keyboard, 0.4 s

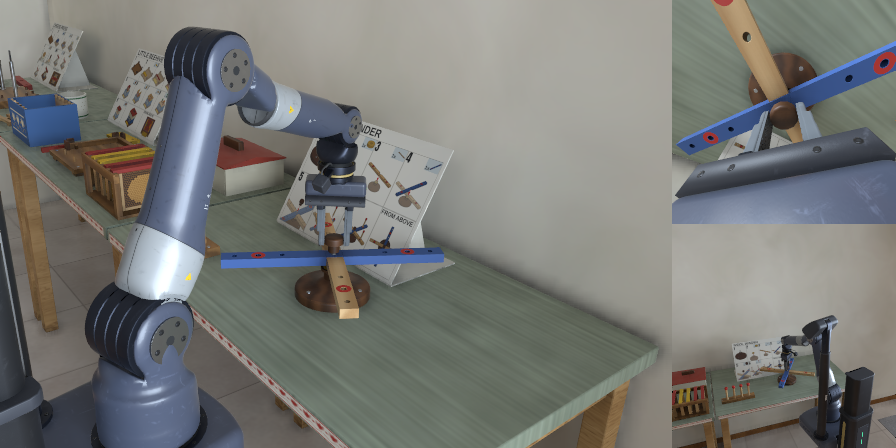R 11 505 1157, -1 100 0, -100 -1 3, 36. Base. Camera 625, 1 38 92, 100 -3 0

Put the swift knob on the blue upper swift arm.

> e19 z15
